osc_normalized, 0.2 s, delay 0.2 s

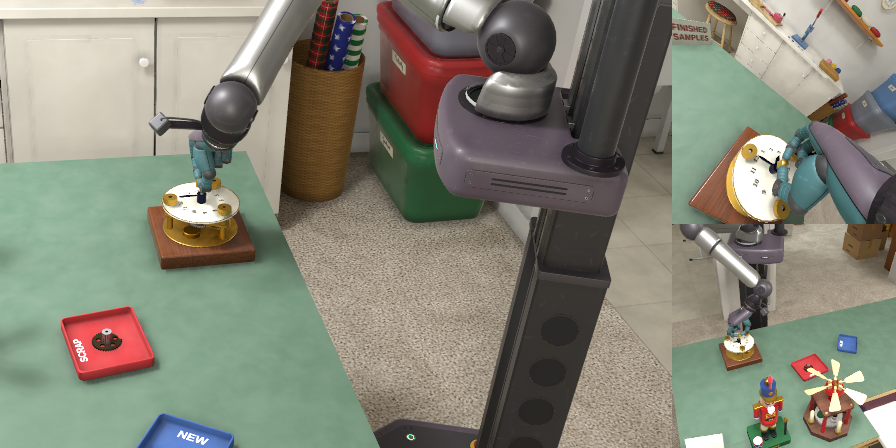R 527 -5 112, 1 -2 -100, 39 -92 2, 2, tips 18 34 106, 18 58 108, 7 44 63, -10 41 57, -22 41 51. Base. Camera 260 1416 977, 2 -84 -54, -99 -9 11

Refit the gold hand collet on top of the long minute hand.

[0.002, -0.001, -0.003, 0.000, 0.000, 0.000, 1.00, 0.000, 0.000, 0.000, 0.000, 0.000, 0.000, 0.000, 0.000, 0.000, 0.000, 0.000, 0.000, 0.000, 0.000, 0.000, 0.000, 0.000, 0.000]
